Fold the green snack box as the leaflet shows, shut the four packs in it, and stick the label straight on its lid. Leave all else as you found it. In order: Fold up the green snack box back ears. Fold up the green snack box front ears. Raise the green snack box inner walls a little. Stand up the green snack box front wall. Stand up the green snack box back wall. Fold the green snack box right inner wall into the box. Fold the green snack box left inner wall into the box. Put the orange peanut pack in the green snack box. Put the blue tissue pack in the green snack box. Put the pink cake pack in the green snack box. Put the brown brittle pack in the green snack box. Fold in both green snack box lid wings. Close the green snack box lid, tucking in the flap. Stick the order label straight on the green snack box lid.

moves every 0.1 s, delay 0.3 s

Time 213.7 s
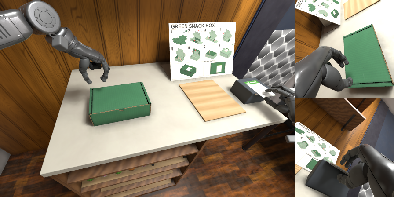C544 R639591358477532592492405531025t515527624i524566625m506566625r490540566l478539560e622598238 L455572352493600495419492442035t515478625i523428626m506428625r490460566l479461560e400529274 E486534

Rt500505500i500496500m500496500
Rt500505500
Rt500504500i500496500m500496500
Rt500504500i500496500m500496500
Rt500504500i500496500m500496500
Rt500504500i500496500m500496500
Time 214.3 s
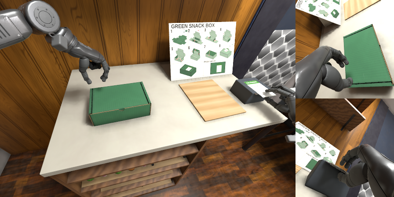C544 R639590359477532592492405531017t515531624i524563625m506563625r490540566l478539560e622598238 L455572352493600495419492442035t515478625i523428626m506428625r490460566l479461560e400529274 E486534

Rt500504500i500496500m500496500
Rt500504500i500495500m500496500
Rt500504500i500495500m500496500
Rt499504500i500495500m500496500
Rt499504500i500498500m500496500
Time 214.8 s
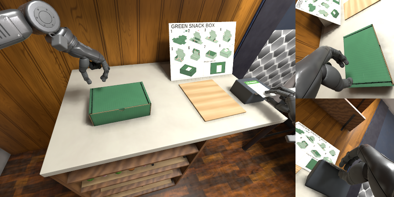C544 R639590359477532592492405531007t515536624i524558625m506558625r490540566l478539560e622598238 L455572352493600495419492442035t515478625i523428626m506428625r490460566l479461560e400529274 E486534

R499499499t500505498i499497499m500498499
Rt502514494i498494497m500496497r500500497l501500498
Rt503521490i497490495m499492494
Rm499491495r500500497l501500497
Rt502519492i497489495r500500497l501500497
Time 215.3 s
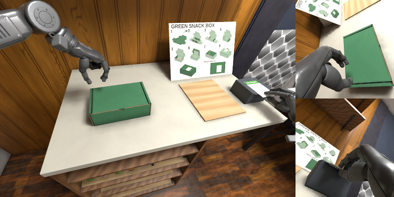C544 R639590358477531592492405531000t515540625i524554626m506553626r490540566l478539560e622598238 L455572352493600495419492442035t515478625i523428626m506428625r490460566l479461560e400529274 E486534

Rr500500497
Ri497489496r500500497l500500498
Rr500500497l500500498
hold
Rr500501497l500501498
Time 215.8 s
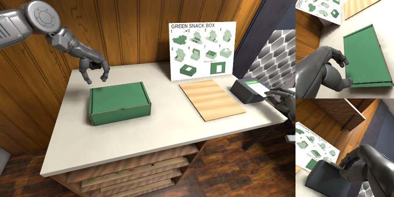C544 R639590359477531592492405530000t515542623i524553625m506553624r490540562l479540556e622598238 L455572352493600495419492442035t515478625i523428626m506428625r490460566l479461560e400529274 E486534

Re503495499
Re507489497
Rr500501499l500501498e510484497
Re511482497
Re510482498
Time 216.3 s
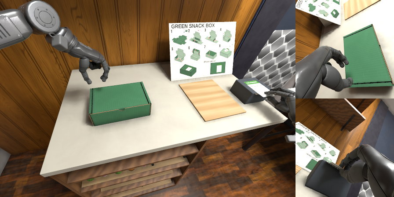C544 R639590359477531592493405530000t515542624i523553625m506553624r490540558l479540553e623598238 L455572352493600495419492442035t515478625i523428626m506428625r490460566l479461560e400529274 E486534

Rt503518492r499501499e510481498
Re510481499
Re510480500
Re510478501
Re509478502
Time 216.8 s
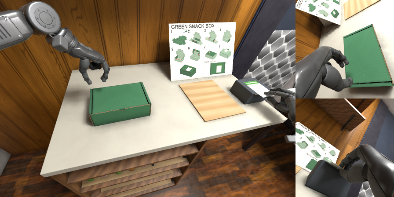C544 R639591359477531592493405530000t515542624i523553625m506553624r490541556l478541551e627590237 L455572352493600495419492442035t515478625i523428626m506428625r490460566l479461560e400529274 E486534

Re508479503
Re507479503
Re507479505
Re507476506
Re506477507
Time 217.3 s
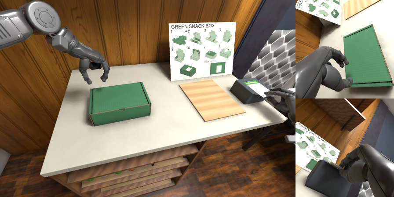C544 R639591359477531592493405530000t515542624i523553625m506553625r490542556l478541551e632580237 L455572352493600495419492442035t515478625i523428626m506428625r490460566l479461560e400529274 E486534

Re505476507
Re504478508
R500498499e504479511
Re503480511
Re502482511
